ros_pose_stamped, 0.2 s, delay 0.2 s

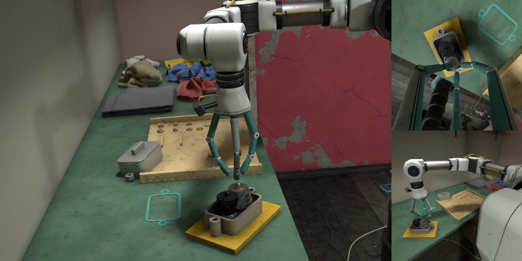R 458 130 115, -1 0 -100, 11 -99 0, 22, tips 0 -17 200, 15 9 200, -15 9 200. Base. Camera 442 1108 608, 9 -93 -37, -99 -7 -8
pose: {position: {x: 0.4581, y: 0.1297, z: 0.1150}, orientation: {x: 0.999, y: 0.054, z: -0.004, w: 0.002}}
gripper: {position: 0.0222}
thumb: {thumb_x: 0.0000, thumb_y: -0.0170, thumb_z: 0.1996}
index: {index_x: 0.0155, index_y: 0.0088, index_z: 0.1995}
middle: {middle_x: -0.0154, middle_y: 0.0086, middle_z: 0.1996}
base: {forward: 0.0000, left: 0.0000, turn_left: 0.000}

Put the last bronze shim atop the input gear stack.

pose: {position: {x: 0.4829, y: 0.0247, z: 0.1173}, orientation: {x: 1.000, y: -0.006, z: -0.001, w: 0.003}}
gripper: {position: 0.0228}
thumb: {thumb_x: 0.0000, thumb_y: -0.0169, thumb_z: 0.1996}
index: {index_x: 0.0163, index_y: 0.0093, index_z: 0.1999}
middle: {middle_x: -0.0158, middle_y: 0.0087, middle_z: 0.1997}
base: {forward: 0.0001, left: -0.0001, turn_left: 0.000}
